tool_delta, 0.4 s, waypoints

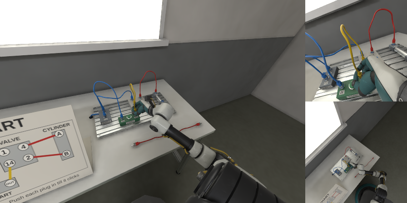R -87 488 477, -81 59 -4, -5 0 100, 0, tips 18 41 106, 19 50 107, 7 45 62, -10 43 56, -22 42 51. Base. Head -41 36. Camera 565, 5 65 76, 100 -7 0

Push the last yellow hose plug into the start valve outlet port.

R499499504500500500501t503522484i505482485m500499502r500500500l500500500 B500500500
